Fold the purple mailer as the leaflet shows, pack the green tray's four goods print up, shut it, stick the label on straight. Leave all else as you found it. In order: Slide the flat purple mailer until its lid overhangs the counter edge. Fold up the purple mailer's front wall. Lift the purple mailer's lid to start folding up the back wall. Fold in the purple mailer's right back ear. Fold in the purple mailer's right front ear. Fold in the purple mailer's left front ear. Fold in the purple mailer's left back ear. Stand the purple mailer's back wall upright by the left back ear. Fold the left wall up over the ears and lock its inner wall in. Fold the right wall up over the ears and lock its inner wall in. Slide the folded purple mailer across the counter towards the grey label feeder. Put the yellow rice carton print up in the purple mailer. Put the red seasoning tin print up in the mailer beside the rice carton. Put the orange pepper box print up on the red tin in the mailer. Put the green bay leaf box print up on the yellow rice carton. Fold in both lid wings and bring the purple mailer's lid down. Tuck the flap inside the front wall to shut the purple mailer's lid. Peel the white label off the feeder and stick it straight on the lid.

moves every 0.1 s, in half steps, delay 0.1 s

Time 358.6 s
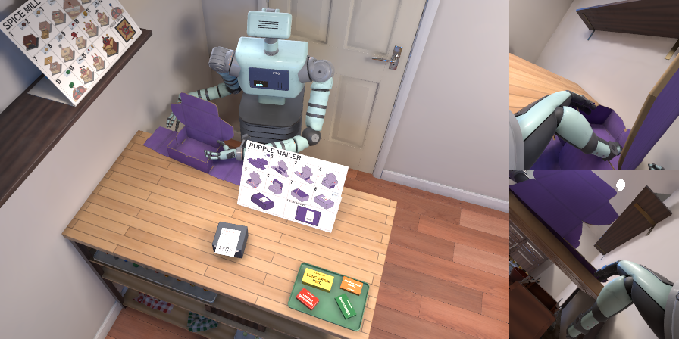C552 R383908633476552418485415450081t512490603i518589604m503589605e463887691 L443873568423510563563511577069t520500604i518418605m503419605e559877587

R477506458e468504498
R476498456e471504492 Lt487500499
R477496458 Lt487501499
R487496473 Lt487502499
Lt487503499
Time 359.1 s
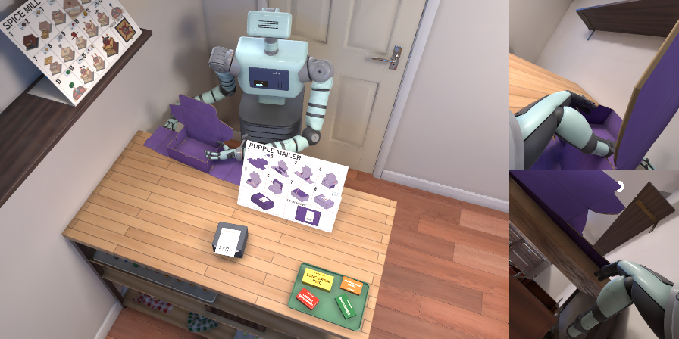C552 R377911622475550417486413452081t512490603i518589604m503589605e455888688 L443873568423510563563511577068t518499604i518418605m503419605e559877587

hold
Lt486503499m498502501
R500496500 Lt486503499
Lt486504499
R499488498 Lt486503498m498502500
R499470498500498500500
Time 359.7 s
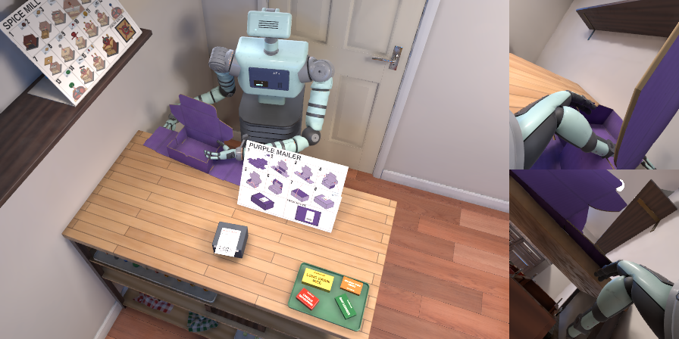C552 R377911621475550417486414452081t512490603i518589604m503589605e454889688 L443873568423510563563511577072t518502605i518418605m503418606e559877587

R496458497500496500500 Lt485502498
R496454497500496500500 Lt485503498
R497448495500492500500
R501440493500482500500
R505432488502476499500 Lt484503498
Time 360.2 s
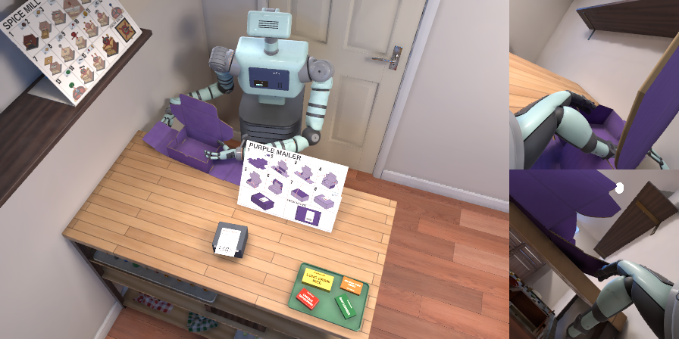C552 R376899620480551416489414451081t512490603i518589604m503589606e452887692 L443873568423510563563510577072t518503605i518418605m503418605e559877587

R511426486506472499500m500501499
R518426482513470500500
R524428477518472500500 Lt484500498
R527432473520474499500m500501500
R531436469522476500500e429444537 Lt483499498
